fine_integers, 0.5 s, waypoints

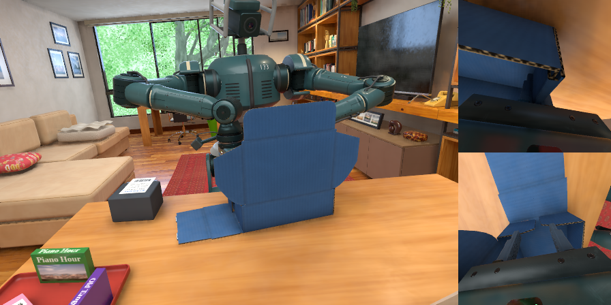R 474 -133 87, 2 0 -100, -100 -9 -2, 59. L 451 109 27, 42 3 -90, -8 100 -1, 9. Base. Camera 1098 -218 377, -95 12 -29, 15 99 -7
47435,-13303,8650,-23105,21079,-165,5852,45123,10930,2726,-1163,26994,187,906,0,0,0

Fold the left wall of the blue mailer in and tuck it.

47420,-13299,8609,-23108,21085,-167,5863,45130,10911,2735,-1253,26840,43,0,464,-1304,1472
